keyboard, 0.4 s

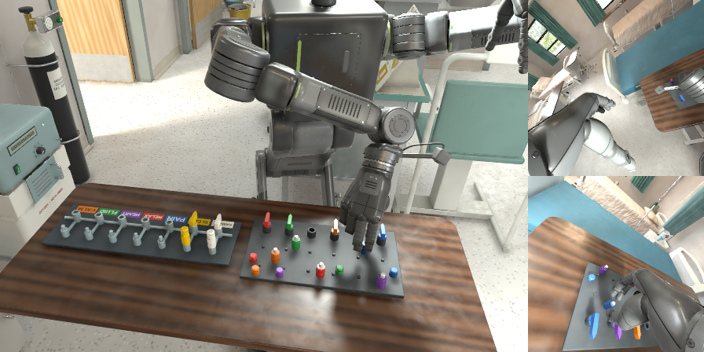R 201 564 592, 0 100 0, -46 0 -89, 21, tips 15 29 124, 23 65 126, 6 66 125, -10 40 66, -21 39 60. L 442 251 742, 0 100 0, -9 0 100, 96, tips 15 12 123, 21 -106 124, 4 -106 125, -13 -107 122, -28 -104 102. Base. Camera 1476, 0 57 82, 100 0 0

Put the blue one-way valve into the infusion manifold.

R> f6 x14 thumb 0 4 0 index 0 -8 0 middle 0 -6 0
